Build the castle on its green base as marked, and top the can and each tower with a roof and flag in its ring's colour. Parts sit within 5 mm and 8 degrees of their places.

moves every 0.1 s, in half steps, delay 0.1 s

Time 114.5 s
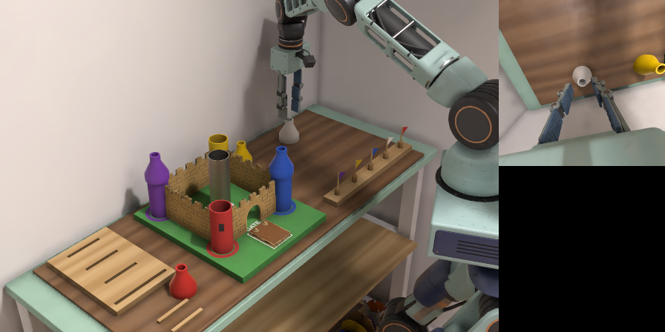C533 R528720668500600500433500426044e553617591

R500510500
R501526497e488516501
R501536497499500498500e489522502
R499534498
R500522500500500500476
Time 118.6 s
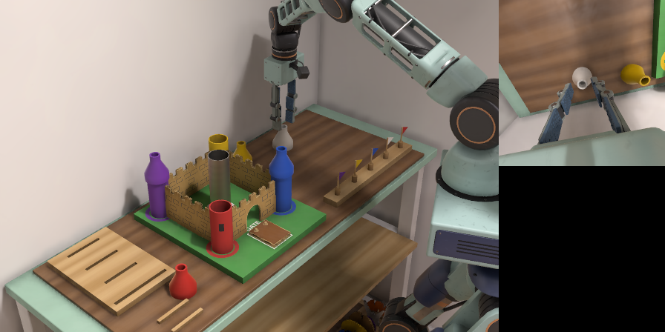C533 R523724658500600500433500426044e549613584

R500522500500500500476
hold
hold
hold
hold
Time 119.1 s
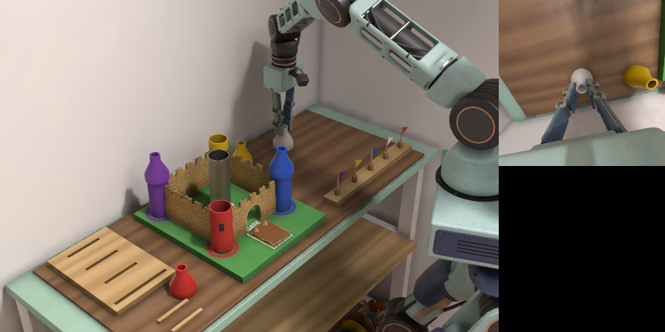C533 R523728658500600500433500426023e549616585

hold
R499490498
R497472495
R489448481e496470472
R476430456
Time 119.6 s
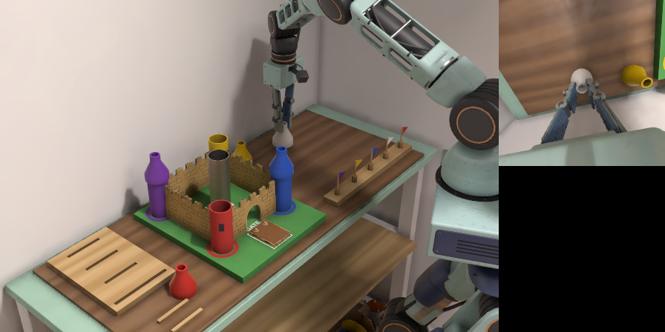C533 R523724657500600500433500426022e549614584

R463422431
R459426417
R454432408
R450438403
R449440402
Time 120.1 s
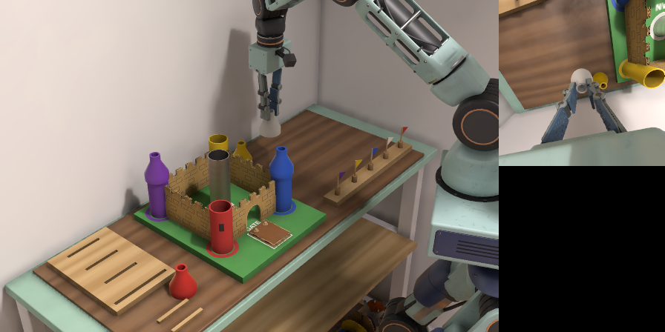C533 R514706639500600501433500426022e548599567

R449442402
R450444403e503468433
R450446403e506472436
R447446398e509474441
R448448400e512478446
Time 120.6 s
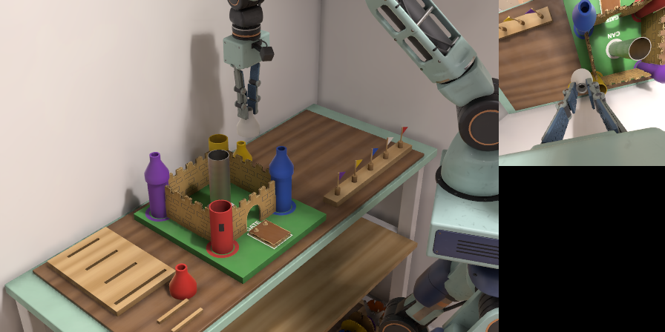C533 R498689610500600501433501426022e550588548

R448450400e512482449
R448454400e507488452
R452470410498498501500e502494460
R461494427
R476516453
